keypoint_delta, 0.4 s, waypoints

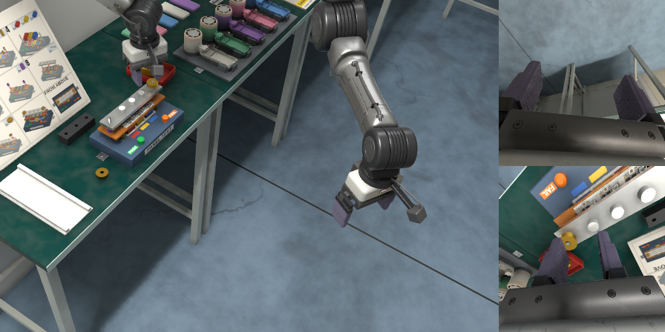R -155 871 1035, 0 100 0, -83 0 -56, 40. L 319 810 623, 0 100 0, -88 0 -48, 94. Base. Camera 1022, 9 75 66, 99 -12 0

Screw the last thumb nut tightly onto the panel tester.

R460500400459500525541500475 L500500500 B500500500
